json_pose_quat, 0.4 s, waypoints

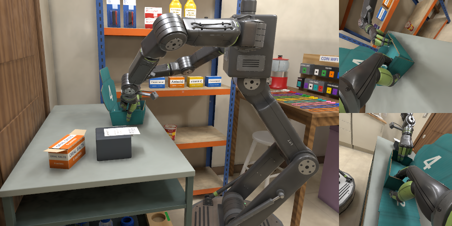R 520 -107 35, -22 26 -94, 5 96 26, 25, tips 15 27 125, 24 67 125, 6 67 125, -10 40 66, -21 39 59. L 519 111 37, 28 -11 -95, -5 99 -13, 4, tips 16 -41 122, 23 -60 124, 7 -60 123, -10 -42 59, -21 -41 54. Base. Camera 215 1235 372, 10 -96 -26, -99 -11 2
{"right": {"position": [0.520, -0.107, 0.035], "rotation": [0.116, -0.011, -0.984, -0.133], "gripper": 0.025, "thumb": [0.015, 0.027, 0.125], "index": [0.024, 0.067, 0.125], "middle": [0.006, 0.067, 0.125], "ring": [-0.010, 0.040, 0.066], "little": [-0.021, 0.039, 0.059]}, "left": {"position": [0.519, 0.111, 0.037], "rotation": [0.138, -0.031, 0.988, -0.061], "gripper": 0.004, "thumb": [0.016, -0.041, 0.122], "index": [0.023, -0.060, 0.124], "middle": [0.007, -0.060, 0.123], "ring": [-0.010, -0.042, 0.059], "little": [-0.021, -0.041, 0.054]}, "base": [0.000, 0.000, 0.000]}

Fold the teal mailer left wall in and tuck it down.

{"right": {"rotation": [0.118, -0.012, -0.984, -0.134], "thumb": [0.015, 0.026, 0.124], "ring": [-0.010, 0.041, 0.066]}, "left": {"position": [0.519, 0.113, 0.037], "rotation": [0.139, -0.035, 0.985, -0.094], "gripper": 0.000, "thumb": [0.019, -0.071, 0.105], "index": [0.021, -0.043, 0.117], "middle": [0.005, -0.045, 0.115], "ring": [-0.010, -0.043, 0.056], "little": [-0.021, -0.042, 0.052]}}
